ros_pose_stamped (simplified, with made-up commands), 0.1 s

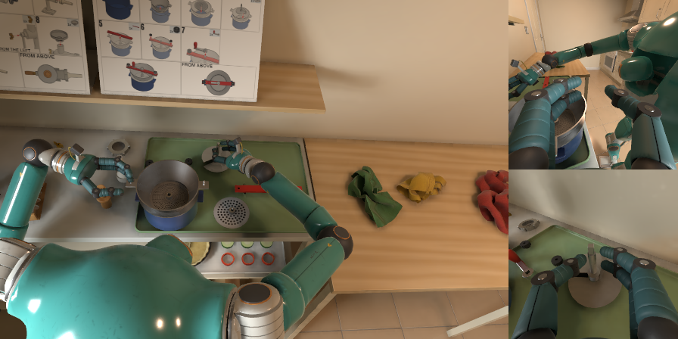R 623 -38 84, 59 70 -41, 76 -65 -1, 19, tips 0 -18 146, 12 18 147, -12 19 146. L 305 150 246, -11 -99 -7, -99 10 4, 34, tips 0 26 146, 12 -25 147, -12 -25 147. Base. Camera -162 -180 1033, 61 1 -79, 18 -98 13
right_pose: {position: {x: 0.6233, y: -0.0378, z: 0.0840}, orientation: {x: -0.764, y: -0.348, z: -0.491, w: 0.232}}
right_gripper: {position: 0.0194}
right_thumb: {thumb_x: 0.0000, thumb_y: -0.0183, thumb_z: 0.1456}
right_index: {index_x: 0.0115, index_y: 0.0177, index_z: 0.1465}
right_middle: {middle_x: -0.0115, middle_y: 0.0185, middle_z: 0.1462}
left_pose: {position: {x: 0.3053, y: 0.1503, z: 0.2462}, orientation: {x: 0.501, y: -0.533, z: 0.444, w: 0.517}}
left_gripper: {position: 0.0337}
left_thumb: {thumb_x: 0.0000, thumb_y: 0.0257, thumb_z: 0.1458}
left_index: {index_x: 0.0115, index_y: -0.0250, index_z: 0.1466}
left_middle: {middle_x: -0.0115, middle_y: -0.0250, middle_z: 0.1466}
base: {forward: 0.0000, left: 0.0000, turn_left: 0.000}

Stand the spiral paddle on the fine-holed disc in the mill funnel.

right_pose: {position: {x: 0.6244, y: -0.0357, z: 0.0810}, orientation: {x: -0.764, y: -0.348, z: -0.491, w: 0.231}}
right_gripper: {position: 0.0112}
right_thumb: {thumb_x: 0.0000, thumb_y: -0.0133, thumb_z: 0.1456}
right_index: {index_x: 0.0115, index_y: 0.0127, index_z: 0.1465}
right_middle: {middle_x: -0.0115, middle_y: 0.0145, middle_z: 0.1462}
left_pose: {position: {x: 0.3053, y: 0.1504, z: 0.2462}, orientation: {x: 0.501, y: -0.533, z: 0.445, w: 0.517}}
left_gripper: {position: 0.0333}
left_index: {index_x: 0.0115, index_y: -0.0246, index_z: 0.1469}
left_middle: {middle_x: -0.0115, middle_y: -0.0246, middle_z: 0.1469}
